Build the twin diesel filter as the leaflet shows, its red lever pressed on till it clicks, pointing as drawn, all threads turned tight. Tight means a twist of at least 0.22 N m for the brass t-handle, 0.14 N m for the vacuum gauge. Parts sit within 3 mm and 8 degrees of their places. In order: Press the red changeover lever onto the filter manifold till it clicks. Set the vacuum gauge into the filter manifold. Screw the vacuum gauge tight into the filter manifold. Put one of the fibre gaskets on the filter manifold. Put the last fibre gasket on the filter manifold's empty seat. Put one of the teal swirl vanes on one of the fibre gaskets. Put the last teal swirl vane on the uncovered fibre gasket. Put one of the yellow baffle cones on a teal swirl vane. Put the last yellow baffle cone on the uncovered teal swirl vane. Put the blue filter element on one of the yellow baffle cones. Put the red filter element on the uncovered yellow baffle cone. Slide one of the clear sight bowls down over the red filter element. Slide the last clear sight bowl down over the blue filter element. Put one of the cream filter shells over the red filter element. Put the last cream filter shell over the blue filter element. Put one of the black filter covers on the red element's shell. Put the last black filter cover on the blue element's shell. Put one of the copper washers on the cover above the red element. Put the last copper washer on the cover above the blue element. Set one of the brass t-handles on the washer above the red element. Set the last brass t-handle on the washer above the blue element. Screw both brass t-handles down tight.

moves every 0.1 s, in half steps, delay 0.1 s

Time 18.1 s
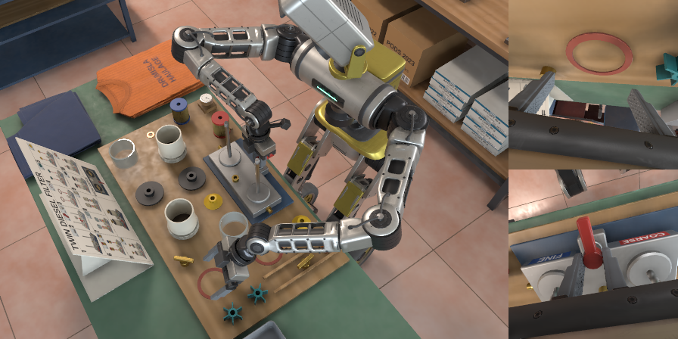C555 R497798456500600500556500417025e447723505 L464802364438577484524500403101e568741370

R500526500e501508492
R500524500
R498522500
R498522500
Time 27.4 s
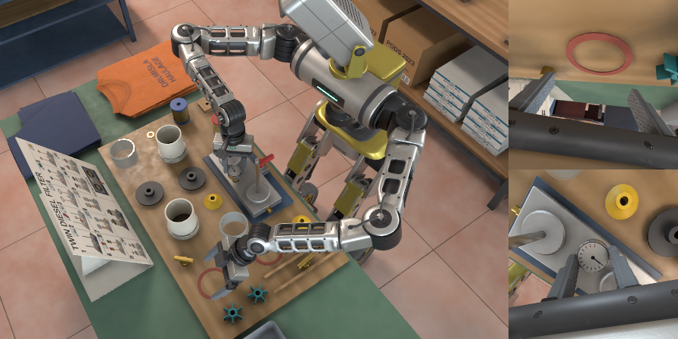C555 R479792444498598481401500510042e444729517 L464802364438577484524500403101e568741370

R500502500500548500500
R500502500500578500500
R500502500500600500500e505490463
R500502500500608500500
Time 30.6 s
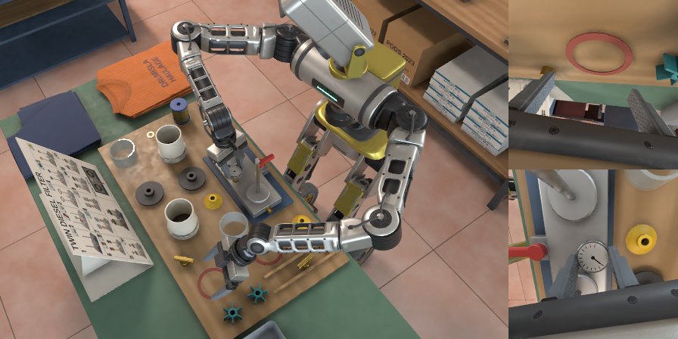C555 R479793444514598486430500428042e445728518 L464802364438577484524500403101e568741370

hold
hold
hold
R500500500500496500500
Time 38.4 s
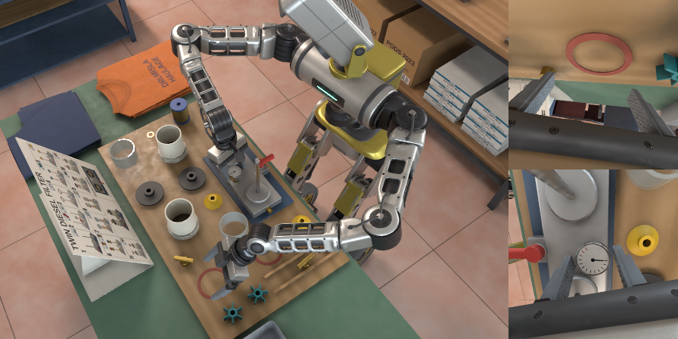C555 R479795444514598487430500428053e444730517 L464802364438577484524500403101e568741370

R500500500500496500500
R500500500500478500500
R500500500500454500500
R500500500500426500500
R500500500500404500500e502502473
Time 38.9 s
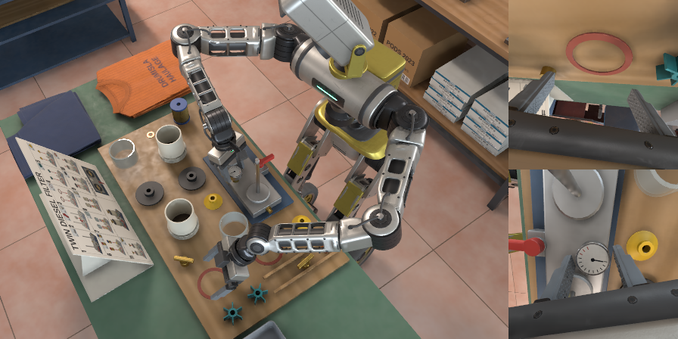C555 R479795444517598492457500410053e444731515 L464802364438577484524500403101e568741370

R500500500500392500500
R500500500500390500500
R500500500500390500500
R500500500500390500500e507498463
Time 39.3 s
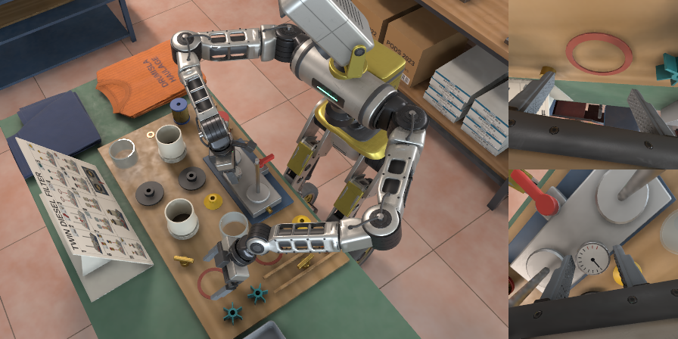C555 R479795444518598507536500407053e445732508 L464802364438577484524500403101e568741370

R500500500500392500500
R500500500500392500500
R500502500500390500500e510498466
R500500500500390500500
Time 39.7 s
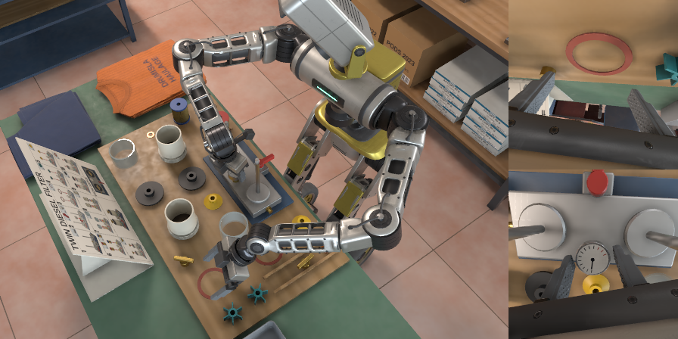C555 R479795444509598517588500453053e447732500 L464802364438577484524500403101e568741370

R500500500498392500500
R500500500498392500500e506492485
R500500500500390500500
R500500500500390502500
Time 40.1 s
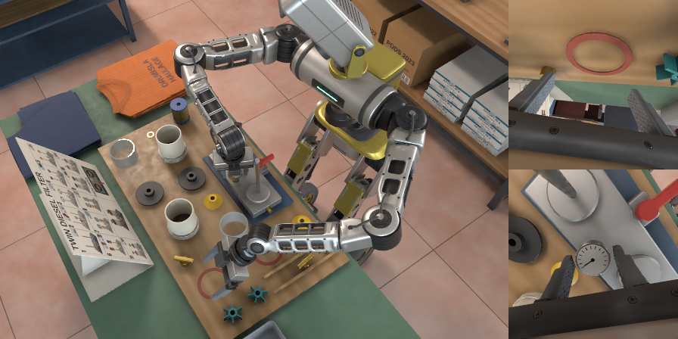C555 R479795444492598517591500541053e449730497 L464802364438577484524500403101e568741370

R500500500500392500500
R500500500500392500500e497490510
R500500500500390500500
R500500500500390500500
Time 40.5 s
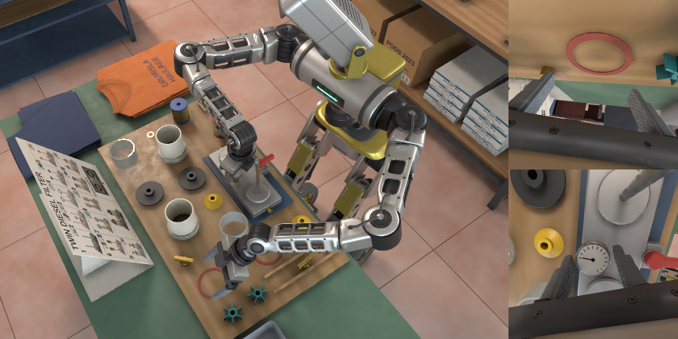C555 R479795444482598508542500591053e448729499 L464802364438577484524500403101e568741370

R500500500500392500500
R500500500500392500500e491494536
R500500500500392500500
R500500500500392500500
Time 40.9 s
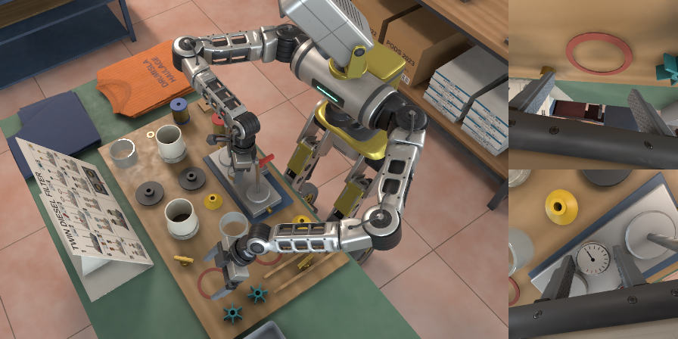C555 R479795444482598493463500593053e446729506 L464802364438577484524500403101e568741370

R500500500500390500500
R500500500500390500500e495500539
R500500500500390500500
R500500500500394500500
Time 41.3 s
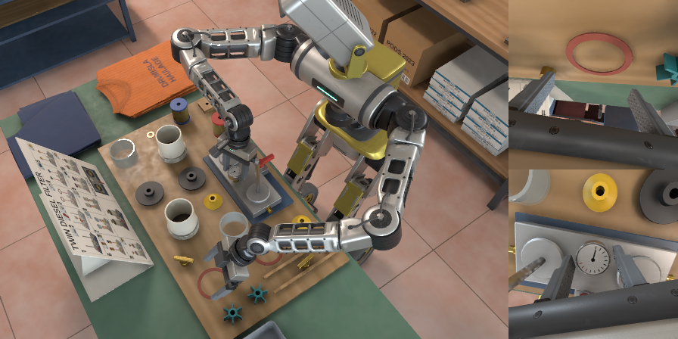C555 R479795444493598482407500536053e445729515 L464802364438577484524500403101e568741370

R500500500500414500500
R500500500500440500481
R500500500500468500500
hold
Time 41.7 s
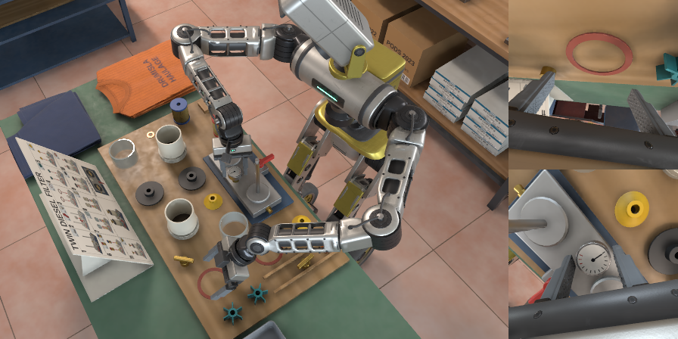C555 R479795444504598481402500480043e444731518 L464802364438577484524500403101e568741370

hold
hold
hold
R500500500500504500500
R500500500500522500500
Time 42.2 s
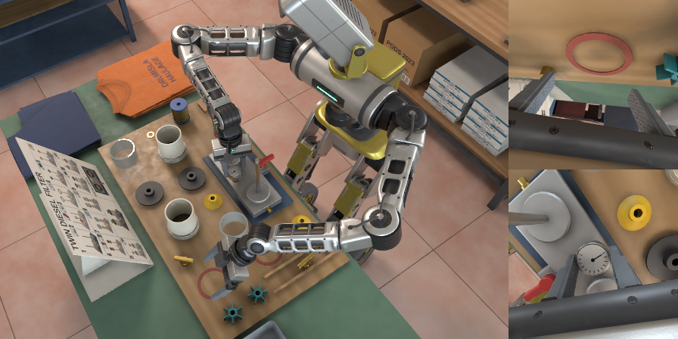C555 R479795444504598481402500480042e444731518 L464802364438577484524500403101e568741370

R500500500500544500500e499490496
R500500500500574500500
R500500500500596500500
R500500500500606500500
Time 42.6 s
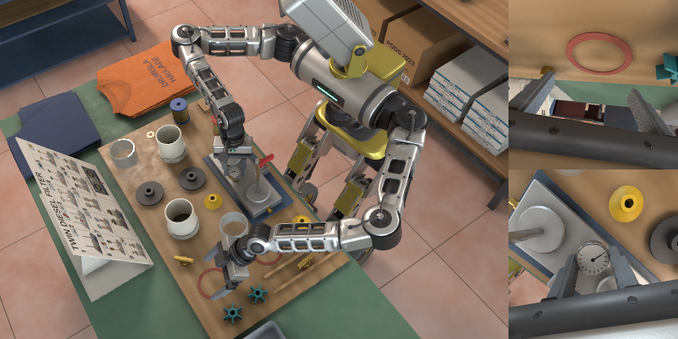C555 R479795444496598481402500521042e445729514 L464802364438577484524500403101e568741370

R500500500500610500500e506496459
R500500500500610500500
R500500500500610500500
R500500500500610500500e510498456
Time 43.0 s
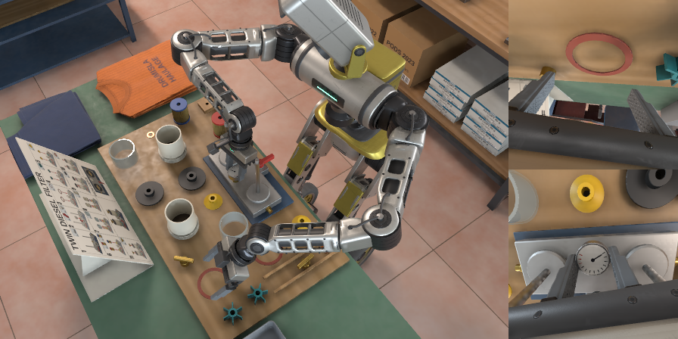C555 R479795444484598490448500585042e446729506 L464802364438577484524500403101e568741370

R500500500500610500500
R500500500500610500500
R500500500500610500500e508504473
R500500500500608500500
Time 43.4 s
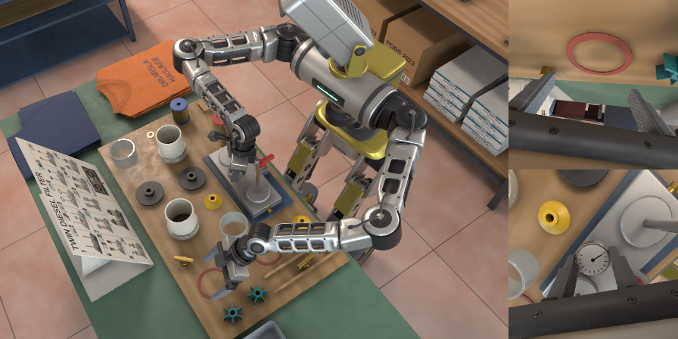C555 R479795444482598507537500593042e448730499 L464802364438577484524500403101e568741370

R500500500500608500500
R500500500500610500500e503502492
R500500500500610500500
R500500500500608500500
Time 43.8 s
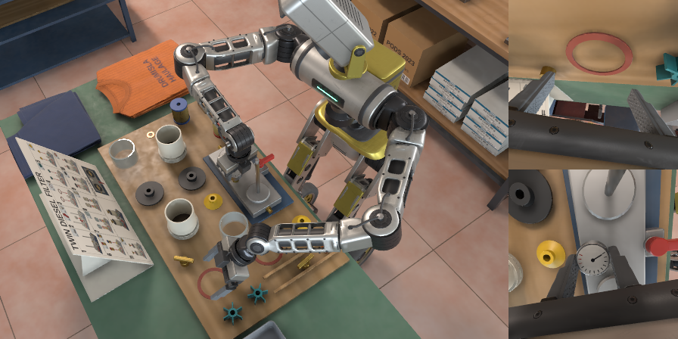C555 R479795444491598517589500546042e449731497 L464802364438577484524500403101e568741370

R500500500500608500500
R500500500500608500500e494502517
R500500500500610500500
R500500500500610500500
